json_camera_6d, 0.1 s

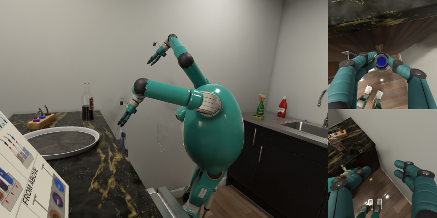R -102 -350 1465, -71 65 28, 20 -20 96, 50, tips 0 -34 146, 12 33 147, -12 33 147. L -286 94 1296, -57 82 6, -17 -19 97, 19, tips 0 18 145, 12 -18 146, -12 -19 147. Base. Camera 1373, 5 -97 -22
{"right": {"position": [-0.102, -0.350, 1.465], "rotation": [-0.681, -0.733, -0.011, 0.195, -0.196, 0.961], "gripper": 0.050, "thumb": [0.000, -0.034, 0.146], "index": [0.012, 0.033, 0.147], "middle": [-0.012, 0.033, 0.147]}, "left": {"position": [-0.286, 0.094, 1.296], "rotation": [-0.803, -0.540, -0.251, -0.175, -0.188, 0.966], "gripper": 0.019, "thumb": [0.000, 0.018, 0.145], "index": [0.012, -0.018, 0.146], "middle": [-0.012, -0.019, 0.147]}, "base": [0.000, 0.000, 0.000]}

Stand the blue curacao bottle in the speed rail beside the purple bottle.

{"right": {"position": [-0.102, -0.350, 1.464], "rotation": [-0.680, -0.733, -0.011, 0.195, -0.196, 0.961], "gripper": 0.051, "thumb": [0.000, -0.034, 0.146], "index": [0.012, 0.033, 0.147], "middle": [-0.012, 0.033, 0.147]}, "left": {"position": [-0.286, 0.100, 1.296], "rotation": [-0.803, -0.541, -0.249, -0.173, -0.188, 0.967], "gripper": 0.005, "thumb": [0.000, -0.014, 0.127], "index": [0.012, 0.009, 0.134], "middle": [-0.012, 0.009, 0.134]}, "base": [0.000, 0.000, 0.000]}
